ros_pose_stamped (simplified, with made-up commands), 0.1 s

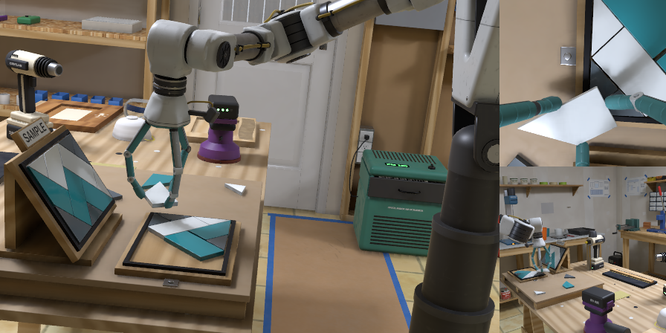R 556 -116 100, 3 -8 -100, 53 84 -5, 56, tips 0 -33 199, 30 17 199, -31 17 199. Base. Camera 450 1139 534, -4 -96 -28, -100 2 9
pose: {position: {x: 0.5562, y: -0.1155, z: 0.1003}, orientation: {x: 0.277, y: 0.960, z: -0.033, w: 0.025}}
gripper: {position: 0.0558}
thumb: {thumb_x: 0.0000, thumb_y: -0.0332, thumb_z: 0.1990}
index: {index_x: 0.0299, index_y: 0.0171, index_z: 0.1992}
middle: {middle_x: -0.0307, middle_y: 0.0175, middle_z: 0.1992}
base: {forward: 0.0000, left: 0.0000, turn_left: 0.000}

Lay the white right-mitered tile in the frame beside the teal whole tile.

pose: {position: {x: 0.5450, y: -0.0537, z: 0.1002}, orientation: {x: 0.231, y: 0.972, z: -0.044, w: 0.029}}
gripper: {position: 0.0412}
thumb: {thumb_x: 0.0000, thumb_y: -0.0249, thumb_z: 0.1977}
index: {index_x: 0.0206, index_y: 0.0111, index_z: 0.1966}
middle: {middle_x: -0.0203, middle_y: 0.0102, middle_z: 0.1971}
base: {forward: 0.0001, left: -0.0002, turn_left: 0.000}
